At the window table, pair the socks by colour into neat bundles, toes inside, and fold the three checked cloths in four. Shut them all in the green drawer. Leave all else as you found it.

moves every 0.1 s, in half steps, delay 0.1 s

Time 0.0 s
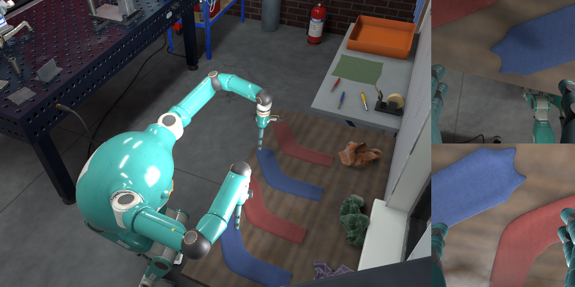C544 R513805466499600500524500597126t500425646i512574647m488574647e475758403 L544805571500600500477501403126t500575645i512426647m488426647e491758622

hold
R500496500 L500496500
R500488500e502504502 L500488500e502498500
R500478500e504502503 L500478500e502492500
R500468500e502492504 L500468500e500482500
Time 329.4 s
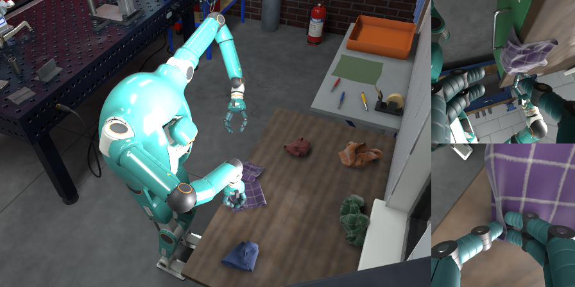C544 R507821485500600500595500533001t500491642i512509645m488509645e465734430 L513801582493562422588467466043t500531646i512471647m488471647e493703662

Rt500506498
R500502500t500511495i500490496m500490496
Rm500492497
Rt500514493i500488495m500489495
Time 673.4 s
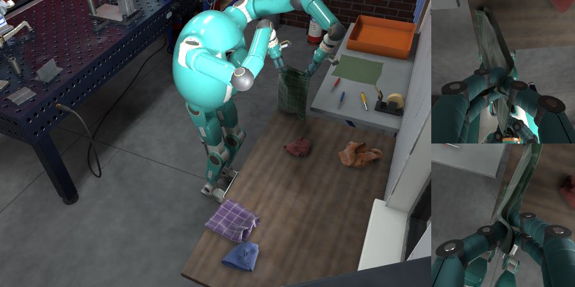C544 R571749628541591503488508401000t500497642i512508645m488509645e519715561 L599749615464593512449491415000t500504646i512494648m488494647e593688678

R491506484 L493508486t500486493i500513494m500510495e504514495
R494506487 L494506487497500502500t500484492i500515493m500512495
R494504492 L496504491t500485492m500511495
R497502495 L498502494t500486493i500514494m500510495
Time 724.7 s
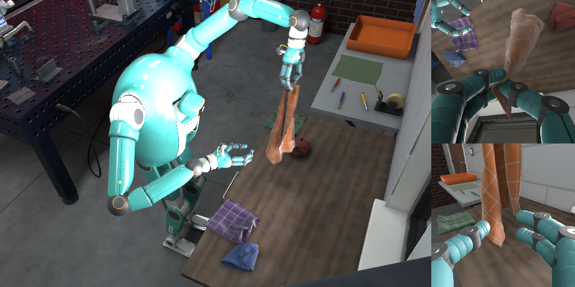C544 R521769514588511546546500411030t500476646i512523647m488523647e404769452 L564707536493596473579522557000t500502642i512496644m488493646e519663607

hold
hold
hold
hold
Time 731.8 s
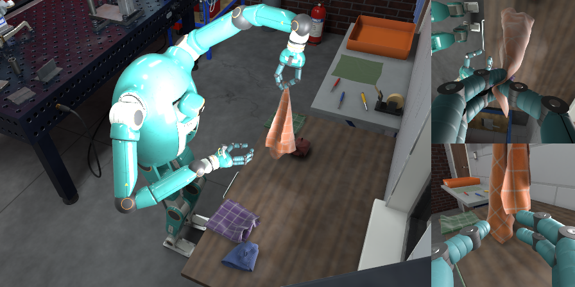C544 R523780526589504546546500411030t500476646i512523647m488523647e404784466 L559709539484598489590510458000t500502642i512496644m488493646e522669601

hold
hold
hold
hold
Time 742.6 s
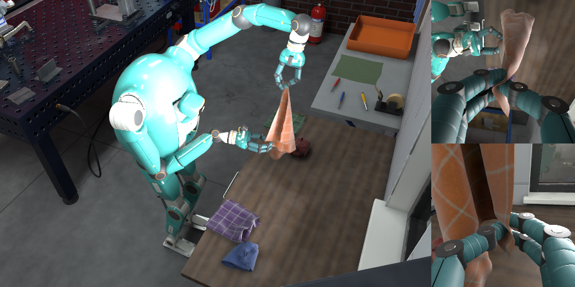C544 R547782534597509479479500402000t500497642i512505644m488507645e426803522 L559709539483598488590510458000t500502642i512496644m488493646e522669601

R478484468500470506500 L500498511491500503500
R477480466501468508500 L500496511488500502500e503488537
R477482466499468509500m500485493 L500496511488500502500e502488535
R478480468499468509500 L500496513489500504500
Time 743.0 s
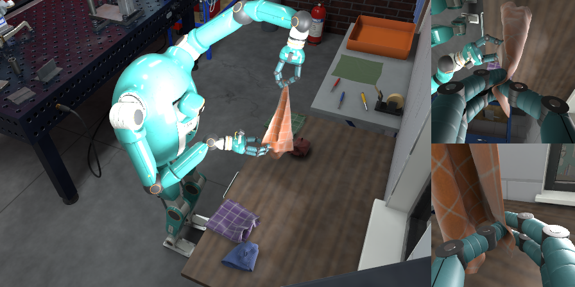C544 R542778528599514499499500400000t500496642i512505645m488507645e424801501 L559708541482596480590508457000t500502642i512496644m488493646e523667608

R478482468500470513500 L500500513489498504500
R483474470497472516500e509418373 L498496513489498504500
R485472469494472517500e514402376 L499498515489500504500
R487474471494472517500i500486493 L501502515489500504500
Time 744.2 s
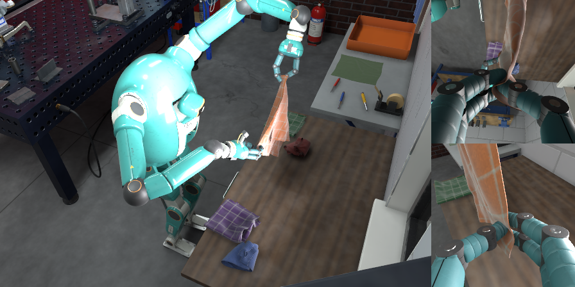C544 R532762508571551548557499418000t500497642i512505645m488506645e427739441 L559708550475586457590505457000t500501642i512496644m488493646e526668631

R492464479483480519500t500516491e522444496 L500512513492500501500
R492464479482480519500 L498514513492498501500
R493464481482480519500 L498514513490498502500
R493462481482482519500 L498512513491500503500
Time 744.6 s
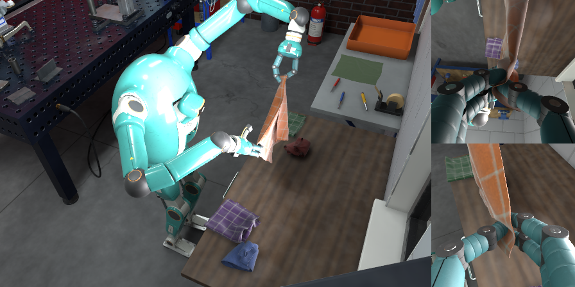C544 R530755503555566550569497428000t500497642i512505645m488506645e431727440 L558711552475583451591503458000t500501642i512496644m488494646e527670638

R493464481480482520500 L500514513492500503500
R494464479480480520500 L500514513492500501500
R495466481482482519500 L498514513490500502500
R495464481481482518500 L500516513491498503500
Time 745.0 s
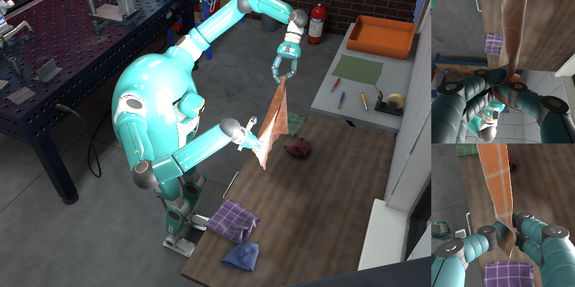C544 R528747499538580547579498439000t500497642i512505645m488506645e439719442 L558714555474579445591501458000t500501642i512496644m488494646e527673644

R496464484479484518500 L500520513492498503500
R498464490476488517500t500516491 L500532511492500503500
R501462496474490516500 L499542509492500503500
R503462497474490516500 L500546511494500502500
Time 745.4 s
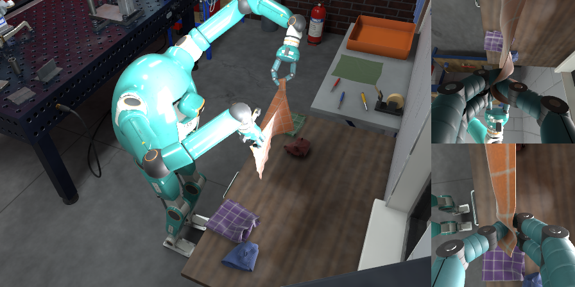C544 R527739496522591536586500448000t500497642i512505645m488506645e448711446 L558720557472575440591500458000t500501642i512496645m488494646e527676650

R503460497472490517500 L500546511494500502500e502514516
R502462495471490515500 L499546509494500502500
R501464496475490513500 L499542509494500502500
R501472497481492511500e524460530 L500536506497500503500
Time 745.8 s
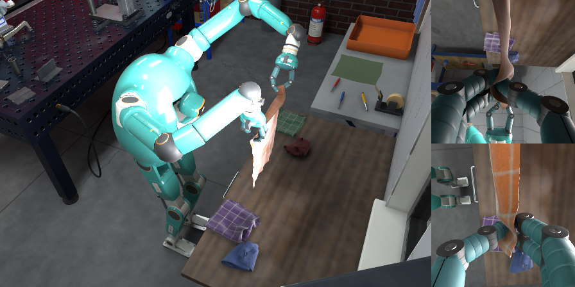C544 R527731494509598518590499456000t500497642i512505645m488506645e458702454 L557730559471572437591500458000t500501642i512496645m488494646e528680654

R502482499486496507500e515466522 L499524504496500501500
R499490498i500485492 L499510503498500501500
hold
L500500500
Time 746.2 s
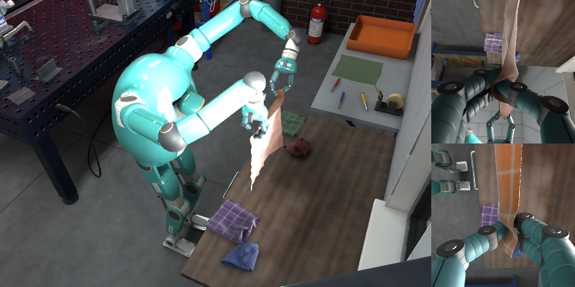C544 R527728494504599510591500458000t500498642i512505645m488506645e461695459 L557734560470571436591500458000t500501642i512496645m488494646e529683656

hold
hold
hold
hold
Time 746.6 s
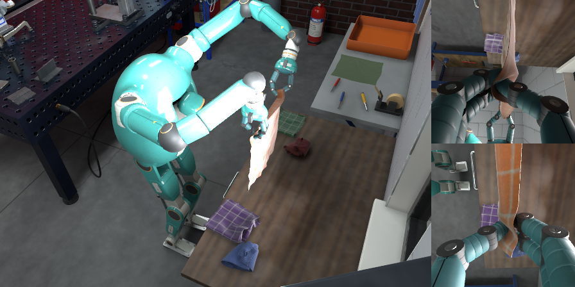C544 R527728494505599510591500458000t500498642i512505645m488506645e461695459 L557734560470571436591500458000t500501642i512496645m488494646e529683656

hold
hold
hold
hold
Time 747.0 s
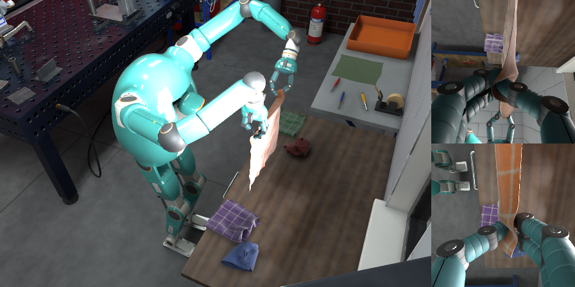C544 R527728494505599510591500458000t500498642i512505645m488506645e461695459 L557734560470571436591500458000t500501642i512496645m488494646e529683656

hold
hold
hold
hold
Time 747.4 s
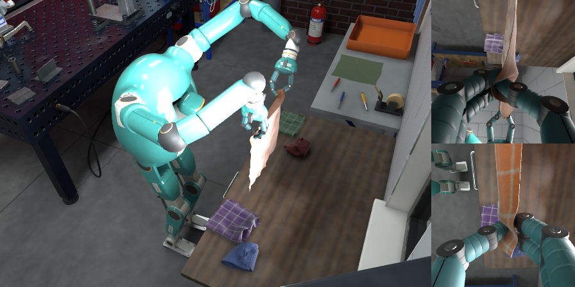C544 R527728494505599510591500458000t500498642i512505645m488506645e461695459 L557734560470571436591500458000t500501642i512496645m488494646e529683656

hold
E500501
E496516
E489543
E482570
E479583
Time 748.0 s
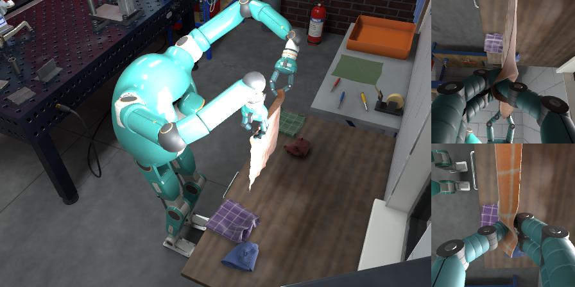C544 R527728494505599510591500458000t500498642i512505645m488506645e461695459 L557734560470571436591500458000t500501642i512496645m488494646e529683656

E482572
E489546
hold
hold
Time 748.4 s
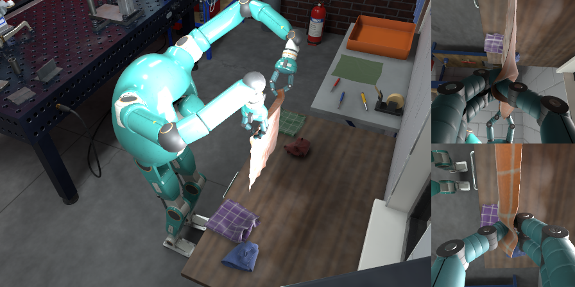C544 R527728494505599510591500458000t500498642i512505645m488506645e461695459 L557734560470571436591500458000t500501642i512496645m488494646e529683656

hold
hold
hold
hold
R487502506498500501500e489488496 L487504506
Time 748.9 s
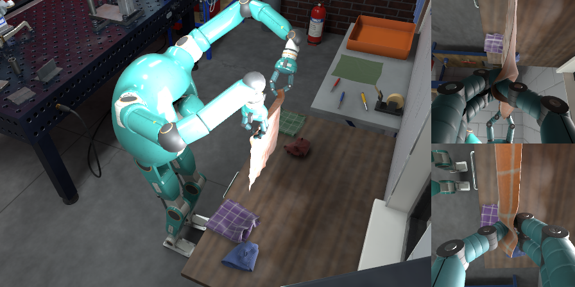C544 R527728494505599510591500458000t500498642i512505645m488506645e461695459 L557734560470571436591500458000t500501642i512496645m488494646e529683656

R473506513e477482489 L473506513
R457510521e469488482 L456510519
R445514524e465498479 L445512524
R440514527 L440514527
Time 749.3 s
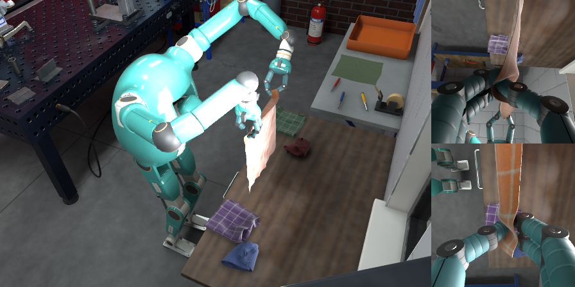C544 R520730497504600509591500458000t500498642i512505645m488506645e457693456 L550736563470571436591500458000t500501642i512496645m488494646e527683660

R441514526 L442516528
R443524525 L444524527
R448526525 L450526524
R453536523 L453536523
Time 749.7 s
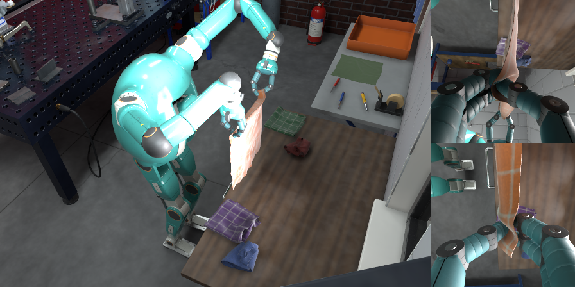C544 R507734503505600509591499458000t500498642i512505645m488506645e450694452 L537740569471570435591500458000t500501642i512496645m488494646e521684670

R456544519 L457544521
R459548517 L459548520
R460550519 L460550519
R462550518 L462550518
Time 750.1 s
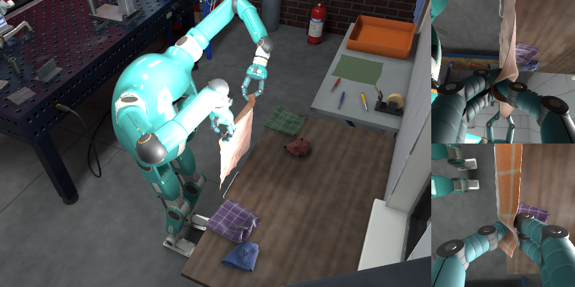C544 R498743507505600509591500458000t500498642i512505645m488506645e445697449 L528750573470570435591500458000t500501642i512496645m488494646e518687676

R466548516 L466550516
R482548509 L481548511
R496548502 L497548504
R504550498 L504550498e518504482
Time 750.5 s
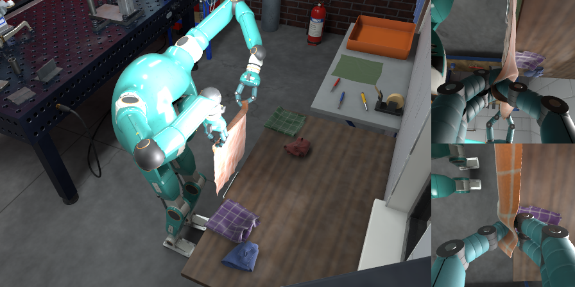C544 R492754510504600509591500458000t500498642i512505645m488506645e443701447 L522760576470570435591500458000t500501642i512496645m488494646e517690679

R503550496 L504550498
R504548498 L502548499
R504548498 L502548499
R507544497 L505544497
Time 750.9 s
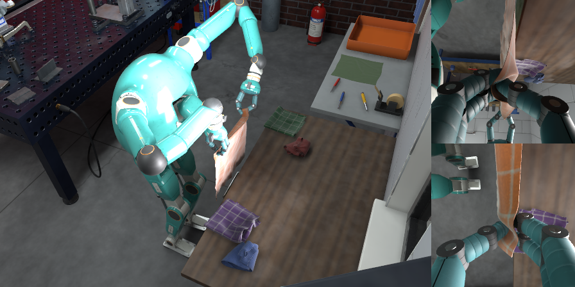C544 R493765510504600509591500458000t500498642i512505645m488506645e444707446 L522771575470570436591500458000t500501642i512496645m488494646e521692676

R513538494501500502500 L513538494
R522530490502500504500 L518528491502500504500
R529524486502500504500 L523520489
R531522485502500504500 L525518488502498504500
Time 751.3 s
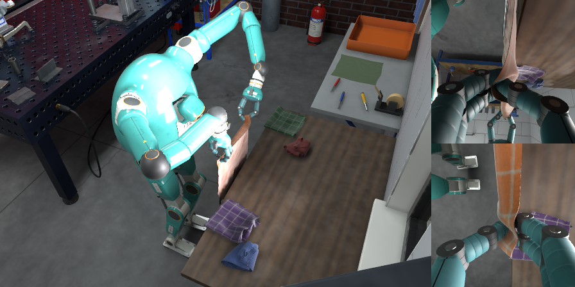C544 R496773508502599510591502458000t500498642i512505645m488506645e446712446 L525779574469570436591502458000t500501642i512496645m488494646e525696672

R531522485502500504500 L525518488502500504500
R531522485502500504500 L525520488503500505500
R531520485502500504500 L527518487
R531522485502500504500 L525520488502500504500
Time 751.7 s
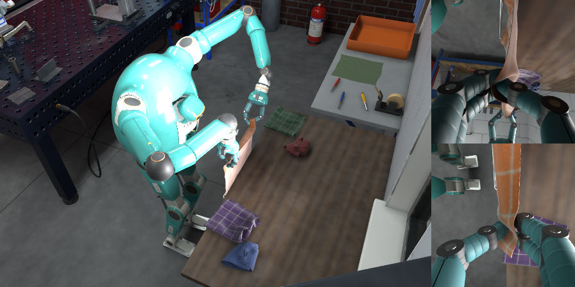C544 R503778505499599511591506458000t500498642i512505645m488506645e449715447 L531783571467570437591506458000t500501642i512496645m488494646e529699667

R531522485502500504500 L525518488502500504500
R531522485502500504500 L525518488502500504500
R527518487 L523518489502498504500
R516512492501500502500 L514512493
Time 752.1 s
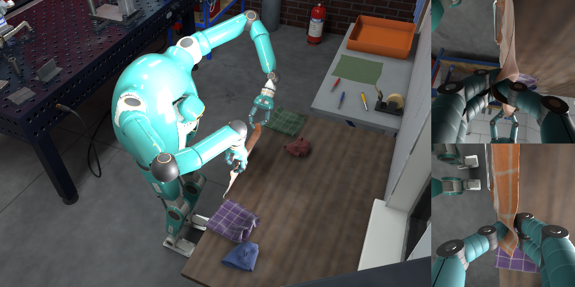C544 R510782502496599513590509458000t500498642i512505645m488506645e452719449 L537787569465570438590509458000t500501642i512496645m488494646e533703662

R505504497
hold
hold
L500500500
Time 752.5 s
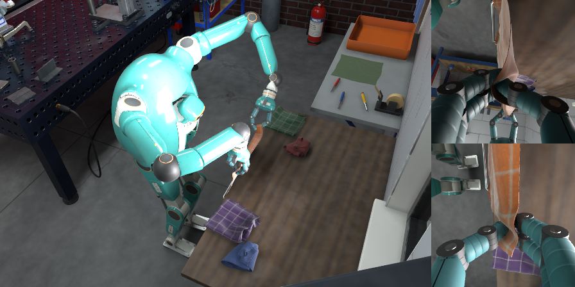C544 R511783501495599513590510458000t500498642i512505645m488506645e454720449 L538788568465570438591509459000t500501642i512496645m488494646e534704661

R505502497 L505502497
R518510491 L516508492501502502500
R529518486501500502500 L525512488
R534520484 L531512485501500502500
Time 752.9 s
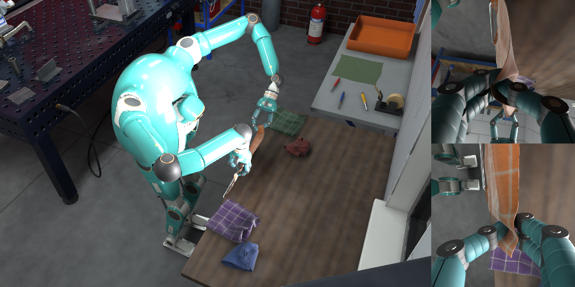C544 R513785500495599513590510458000t500498642i512505645m488506645e454720450 L540789567464570439590510458000t500501642i512496645m488494646e535705659

R534518484 L531512485
R532516484 L529512486
R531516485 L531512485
R532516484 L531512485
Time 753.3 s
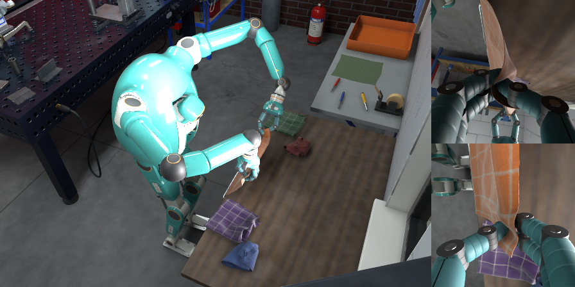C544 R521789496494599514590511458000t500498642i512505645m488506645e458723453 L547792564463570439590511458000t500501642i512496645m488494646e537709655

R532518484 L531512485
R532516484 L531510485e509510473
R532516484 L530510483
R533516486 L531512485
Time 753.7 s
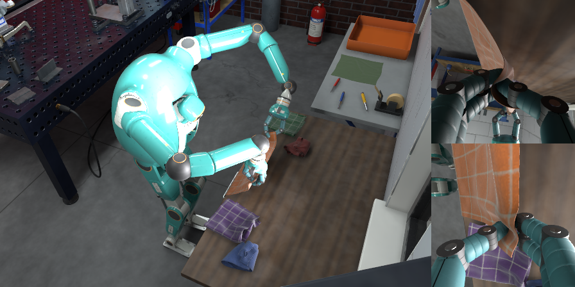C544 R528793493494599514590511458000t500498642i512505645m488506645e462726456 L553795561463570439590511458000t500501642i512496645m488494646e540712649

R534516484 L531512485
R534516484 L529512486
R532516484 L531510485
R531516485499500498500 L531510485499500498500
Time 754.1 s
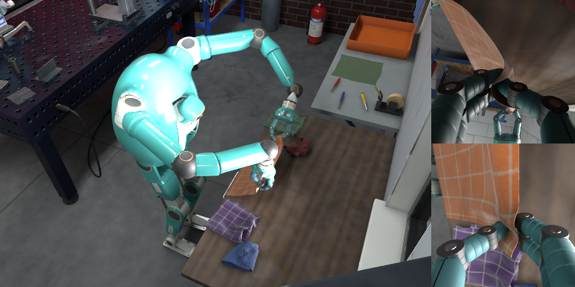C544 R535796490494599514590511458000t500498642i512505645m488506645e467728460 L560797558463570439590511458000t500501642i512496645m488494646e541716644

R531514485 L529510486
R532510487498500496500 L527508487498498496500
R532508487497500495500e517498516 L526506485497498495500
R529508486e517498516 L529506486
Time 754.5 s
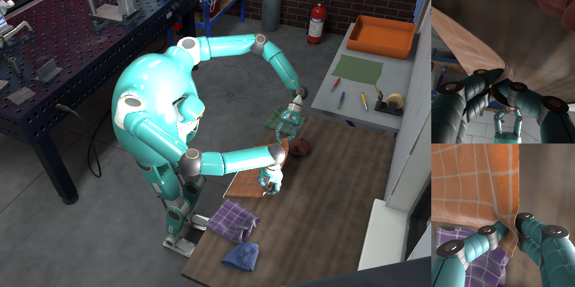C544 R542799487496599513591509459000t500498642i512505645m488506645e471730465 L566799555465570438591509459000t500501642i512496645m488494646e542720639

R529510486498500496500e516504519 L529508486498500496500
R529510486498500496500e517506521 L529508486498500496500
R529508486497500495500e516504523 L529506486498500496500
R527510487e517506525 L527506487498500496500
